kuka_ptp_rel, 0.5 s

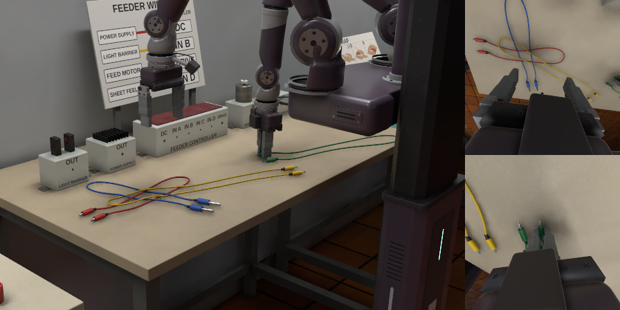R joints -34 45 32 99 -1 4 -36, 337 -5 17, 0 0 -100, 94 -33 0, 11. L joints 27 20 27 104 0 30 -27, 381 350 185, 0 0 -100, 0 -100 0, 94. Torso joints 819. Base. Camera -703 1381 613, 61 -72 -33, -76 -65 2

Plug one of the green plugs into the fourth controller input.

R: PTP_REL {A1 3.69, A2 -4.04, A3 -3.67, A4 -0.41, A5 0.59, A6 7.97, A7 14.02}
R: GRIP(0.0)
L: PTP_REL {A1 -0.03, A2 0.12, A3 -0.03, A4 -0.12, A5 -0.02, A6 0.07, A7 0.05}
